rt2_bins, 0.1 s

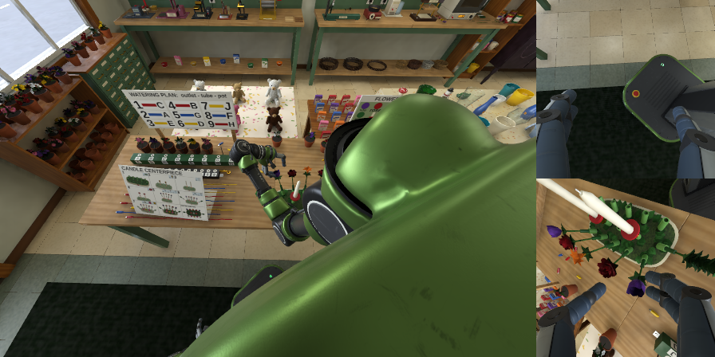R 441 -430 1097, -31 -34 -89, 14 91 -40, 53, tips 0 -36 146, 12 35 147, -12 35 147. L 159 231 706, 30 -34 -89, -78 -62 -3, 126, tips 0 75 145, 12 -74 147, -12 -74 147. Base. Head -42 57. Camera 100 -62 1811, 39 -35 -85, -67 -75 0

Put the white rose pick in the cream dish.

0 122 113 129 129 121 116 146 128 128 128 128 128 128 128 128 128 128 128 128 128 128 128 0 128 128 128 128 128 128 128 128 128 128 128 128 128 128
